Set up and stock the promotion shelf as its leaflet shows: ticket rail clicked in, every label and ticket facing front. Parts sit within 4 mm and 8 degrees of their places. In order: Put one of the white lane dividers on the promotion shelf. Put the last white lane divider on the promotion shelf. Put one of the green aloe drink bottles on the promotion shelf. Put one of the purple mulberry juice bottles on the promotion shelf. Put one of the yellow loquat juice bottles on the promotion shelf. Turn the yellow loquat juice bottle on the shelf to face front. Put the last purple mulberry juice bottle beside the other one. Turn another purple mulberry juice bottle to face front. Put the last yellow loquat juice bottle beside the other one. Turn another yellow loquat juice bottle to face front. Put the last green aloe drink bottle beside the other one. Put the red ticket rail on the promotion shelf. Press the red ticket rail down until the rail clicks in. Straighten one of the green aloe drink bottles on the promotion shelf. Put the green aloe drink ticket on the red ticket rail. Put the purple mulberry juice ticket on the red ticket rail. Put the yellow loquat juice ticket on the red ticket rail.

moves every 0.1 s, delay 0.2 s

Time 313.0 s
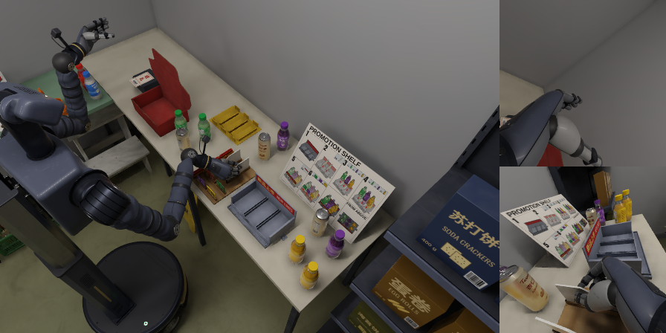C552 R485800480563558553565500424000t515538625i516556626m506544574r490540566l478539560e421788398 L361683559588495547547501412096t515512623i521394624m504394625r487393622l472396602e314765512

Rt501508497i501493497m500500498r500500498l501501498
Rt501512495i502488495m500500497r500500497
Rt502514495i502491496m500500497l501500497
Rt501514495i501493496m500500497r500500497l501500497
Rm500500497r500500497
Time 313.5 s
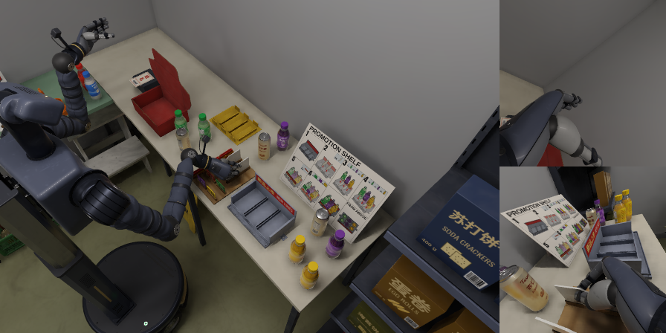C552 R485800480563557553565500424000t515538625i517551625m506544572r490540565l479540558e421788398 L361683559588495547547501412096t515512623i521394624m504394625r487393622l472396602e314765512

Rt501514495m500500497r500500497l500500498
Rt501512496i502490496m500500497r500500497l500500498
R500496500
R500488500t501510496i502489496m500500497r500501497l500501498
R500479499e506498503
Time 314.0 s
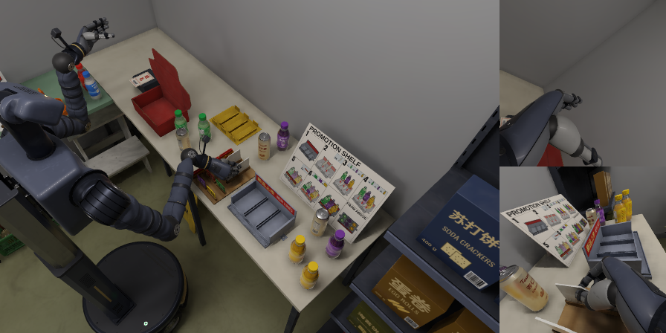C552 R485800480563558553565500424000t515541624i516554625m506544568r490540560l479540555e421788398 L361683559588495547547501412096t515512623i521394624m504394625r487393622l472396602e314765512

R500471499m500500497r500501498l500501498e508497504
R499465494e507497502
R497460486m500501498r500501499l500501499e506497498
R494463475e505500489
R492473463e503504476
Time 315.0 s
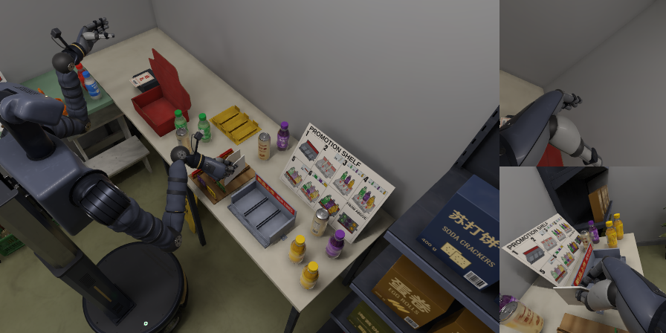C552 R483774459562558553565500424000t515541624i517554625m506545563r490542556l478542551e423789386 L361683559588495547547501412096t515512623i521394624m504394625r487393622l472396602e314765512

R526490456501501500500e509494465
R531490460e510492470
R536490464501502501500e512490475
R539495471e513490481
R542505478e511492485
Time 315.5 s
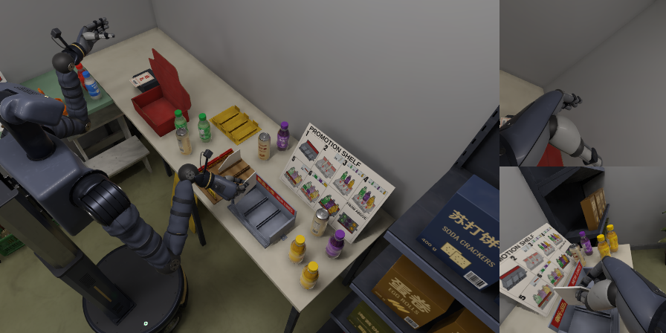C552 R495768434562557553565501424000t515541624i517554625m506545563r490542556l478542551e426787366 L362683559588495547547501412096t515512623i521394624m504394625r487393622l472396602e314765512

R536519485501501501500e503496488
R524534490e492500490
R513541494501502500500e486504492
R505538498e486505496
R501530500500501501500e488504499
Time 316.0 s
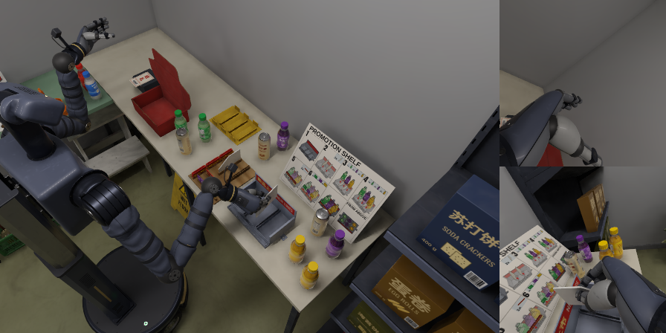C552 R515775423562558553563504422000t515541624i517554625m506545563r490542556l478542551e429784358 L362683559588495547547501412096t515512623i521394624m504394625r487393622l472396602e314765512

R500522500e491503500
R499513500e495502499
R499505500
R500501500501500500500
hold
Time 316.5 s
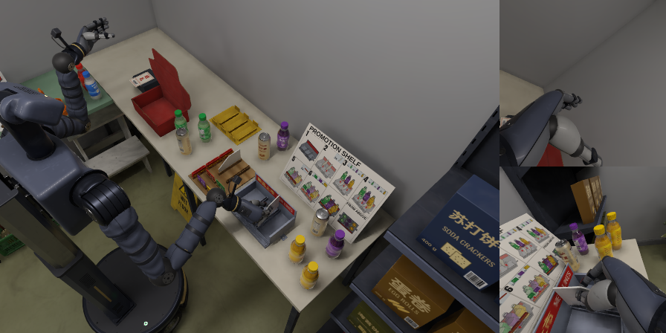C552 R516789422563558552562504421000t515541624i517554625m506545563r490542556l478542551e424785356 L361683559588495547547501412096t515512623i521394624m504394625r487393622l472396602e314765512

hold
R500502501499504500500t503509497r500501499l500500499
R500505503499507500500
R500506504499508500500
R499505503499508501500
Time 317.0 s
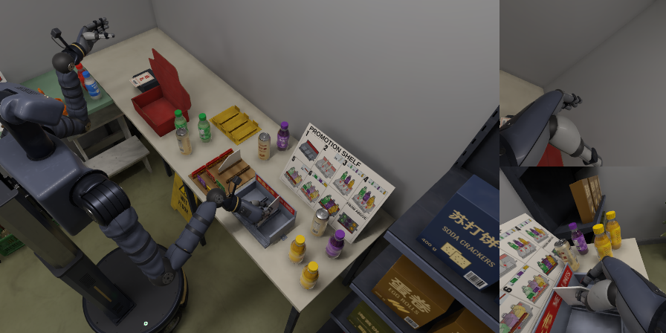C552 R517790422564558551560505420000t515541624i517554625m506545563r490543556l478542551e424786358 L361683559588495547547501412096t515512623i521394624m504394625r487393622l472396602e314765512

R499504502
R500504501500502500500
R500504500
R500504500
R500504500
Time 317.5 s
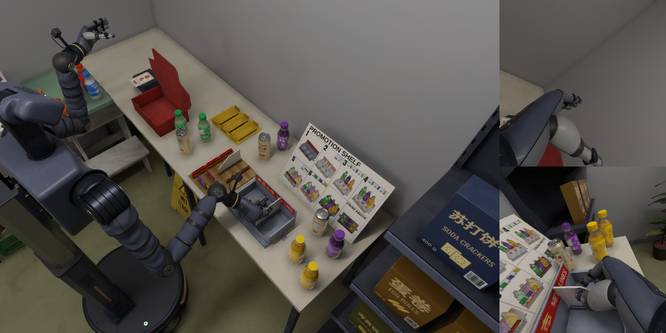C552 R517793424568559543551504414000t515541624i517554625m506545563r490543555l478542550e423788365 L361683559588495547547501412096t515512623i521394624m504394625r487393622l472396602e314765512

R500504500
R500506499
R499508499
R499510500e499499497
R500512500
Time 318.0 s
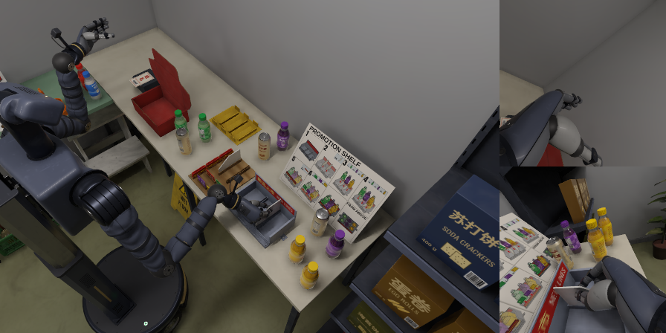C552 R517795423569558543551504414000t516541624i517554625m506545563r490543555l478542550e422788365 L361683559588495547547501412096t515512623i521394624m504394625r487393622l472396602e314765512

R501509500t498510497
R500505500
hold
hold
R501498500
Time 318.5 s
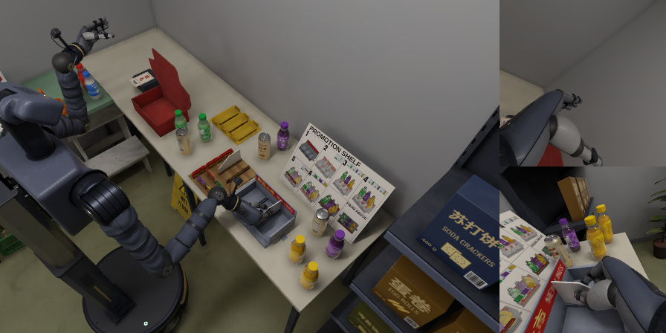C552 R517798423569558543551504414000t517541624i517554625m506545563r490543555l478542550e422788364 L361683559588495547547501412096t515512623i521394624m504394625r487393622l472396602e314765512

R501493500
R501489500500500500500
R500487499
R499487499
R499488500
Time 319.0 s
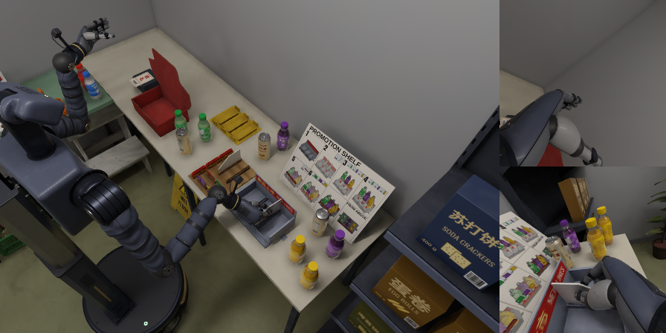C552 R517795423569559543551504414000t516541624i517554625m506545563r490543555l478542550e422788364 L362683559588495547547501412096t515512623i521394624m504394625r487393622l472396602e314765512

R500493500
hold
hold
hold
R500503500499499499500
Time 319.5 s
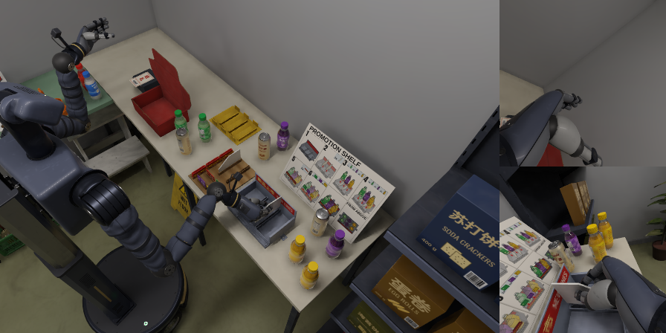C552 R517791423569558543551504414000t516541624i517554625m506545563r490543555l478542550e423788365 L362683559588495547547501412096t515512623i521394624m504394625r487393622l472396602e314765512

R500507500499498498500
R500508500499497498500
R500507500499496498500t498510496i502489495e501498490
R500507499498497499500
R501507499498497499500
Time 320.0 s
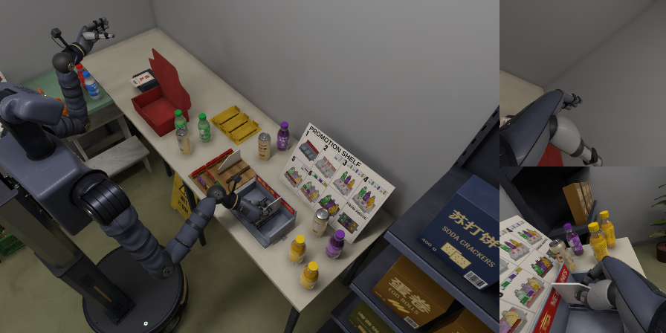C552 R517793423569557545554502416000t516541624i517554625m506545563r490543555l478542550e422788363 L361683559588495547547501412096t515512623i521394624m504394625r487393622l472396602e314765512

R501506500
R500505500
R499504500
R499505500
R500507500
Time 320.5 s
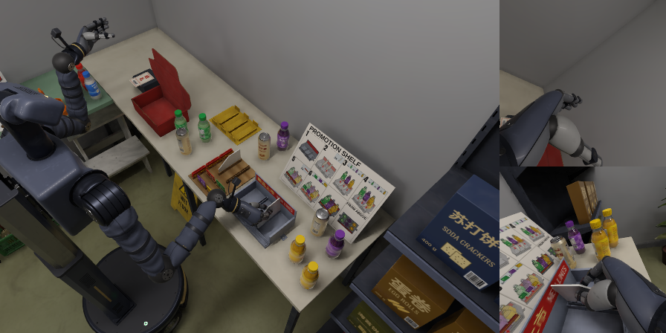C552 R517797423568557546557499418000t515541624i517554625m506545563r490543555l478542550e422787360 L361683559588495547547501412096t515512623i521394624m504394625r487393622l472396602e314765512

R500508500
R500509500
R500508500
R500505500
hold
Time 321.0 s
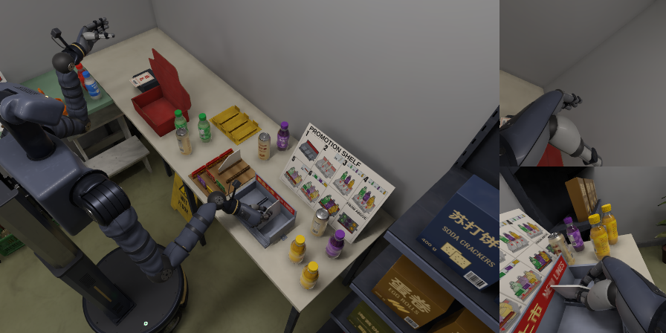C552 R517801423568557546557499418000t515541624i517554625m506545563r490543555l478542550e421788360 L361683559588495547547501412096t515512623i521394624m504394625r487393622l472396602e314765512

hold
R500494500
R500488500
R500486499e505497498
R500487499e506497498
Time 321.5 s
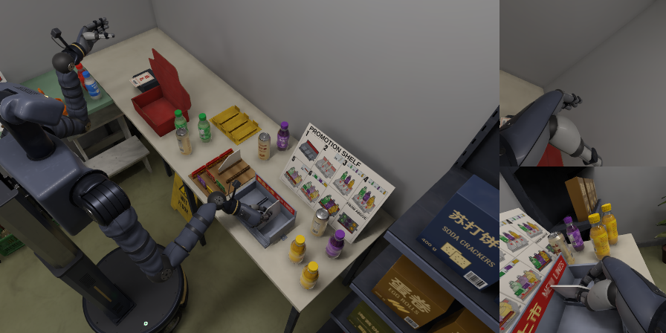C552 R517800423568557546557499418000t515540624i517553625m506545563r490543555l478542550e421788360 L361683559588495547547501412096t515512623i521394624m504394625r487393622l472396602e314765512

R500488500
R500489500
R500493500
hold
hold
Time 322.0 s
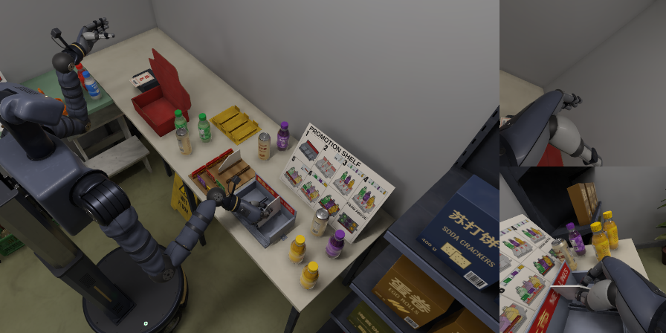C552 R517794423568557546557499418000t515540624i517553625m506545563r490543555l478542550e423787360 L361683559588495547547501412096t515512623i521394624m504394625r487393622l472396602e314765512

hold
R501501500503501503500t501511496i502490496
R501502500506502507500
R501502500508502508500
R501502499507502507500
R500503499504501505500
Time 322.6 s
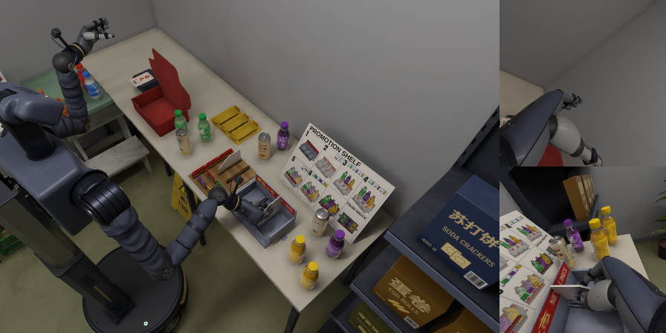C552 R517794423565559548555508417000t515541624i517554625m506545563r490543555l478542550e423787361 L361683559588495547547501412096t515512623i521394624m504394625r487393622l472396602e314765512

R500504500
R500504500
R500504500
R500504500
R500504500e501499497
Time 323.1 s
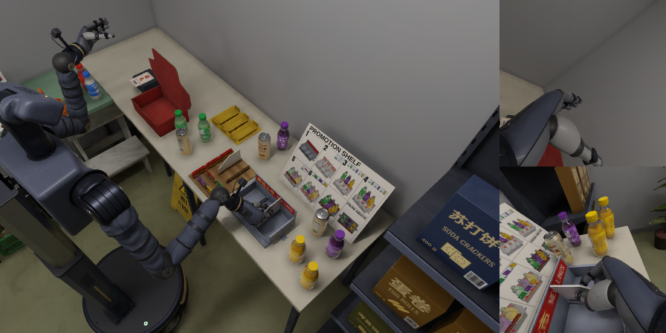C552 R517796423562560551553516417000t515541624i517554625m506545563r490543555l478542550e423788363 L361683559588495547547501412096t515512623i521394624m504394625r487393622l472396602e314765512

R499506500
R499508499
R500509499
R500508500
R500505500
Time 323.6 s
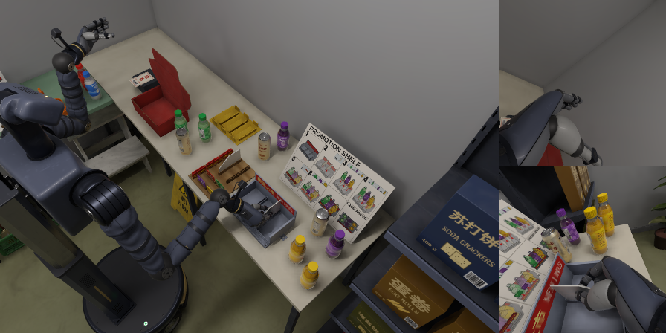C552 R517800423562560551553516417000t516541624i517554625m506545563r490543555l478542550e422788362 L361683559588495547547501412096t515512623i521394624m504394625r487393622l472396602e314765512

hold
hold
hold
hold
R500499501
hold
